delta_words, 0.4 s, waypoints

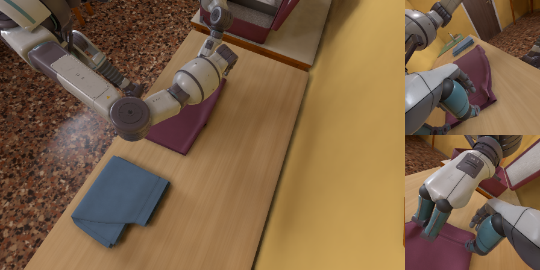R 145 844 715, -3 100 -4, 42 5 91, 36, tips 21 30 153, 30 86 154, 6 86 155. L 47 844 754, -3 100 -8, 41 9 91, 36, tips 21 -29 153, 30 -86 155, 6 -86 155. Base. Camera 1699, 5 91 40, 100 -5 0

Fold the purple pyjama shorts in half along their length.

R right 1 down 31 away 1 open 1t500500500i500500500m500500500 L down 31 away 1 tipaway 0 open 1t500500500i500500500m500500500 B500500500
